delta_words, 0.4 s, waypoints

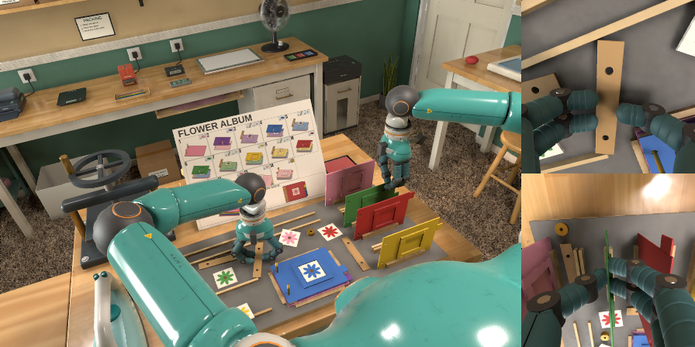R 280 629 780, -1 100 1, 34 1 -94, 0, tips 0 -7 144, 12 6 146, -12 6 146. L -79 739 641, -2 100 -1, 100 2 -6, 15, tips 0 16 128, 12 -16 130, -12 -16 130. Base. Camera 1638, -6 59 81, 100 10 0

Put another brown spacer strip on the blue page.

R right 0 tipaway 0t500521488i500484492m500482490 L up 9 away 1 close 4t500498500i500501500m500502499 B500500500
